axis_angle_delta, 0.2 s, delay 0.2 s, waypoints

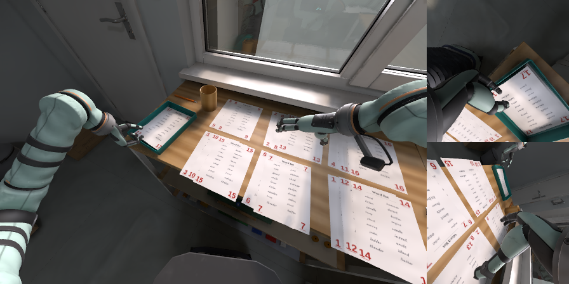R 512 -199 129, 34 -15 -93, 37 93 -1, 81, tips 13 -19 99, 17 98 99, 3 98 100. L 537 317 69, 76 -38 -53, 56 -4 83, 10, tips 13 -23 104, 13 -56 105, 5 -37 62. Base. Head 6 36. Camera 234 10 452, 59 9 -80, 10 -99 -3

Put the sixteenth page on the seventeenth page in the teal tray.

right position: 0.0 -0.1 0.0; rotation: 0.40 0.91 0.04 0.5; thumb: 0.0 0.0 0.0; index: 0.0 -0.1 0.0; middle: 0.0 0.0 0.0
left position: -0.6 0.4 4.2; rotation: 0.18 -0.98 -0.01 0.4; thumb: 0.0 0.0 0.0; index: 0.0 -0.1 0.0; middle: 0.0 0.0 0.0
base: 0.0 0.0 0.0
